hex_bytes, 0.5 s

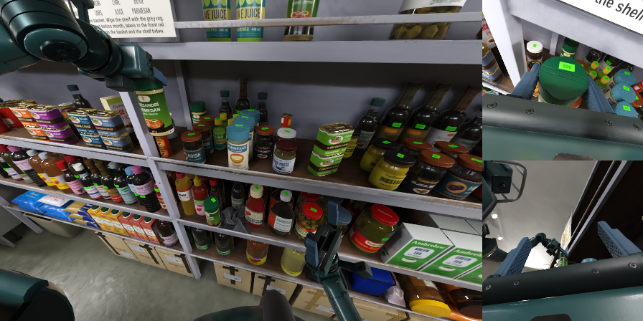R 184 325 213, -28 -96 7, 67 -14 73, 105. L -230 66 436, 1 42 91, 100 -1 0, 66. Base. Head 10 35. Camera 1439, 0 57 82, 100 0 0

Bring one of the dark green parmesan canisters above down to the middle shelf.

8008008008008008000AA68977DBB280C8007F87D4800800800800800
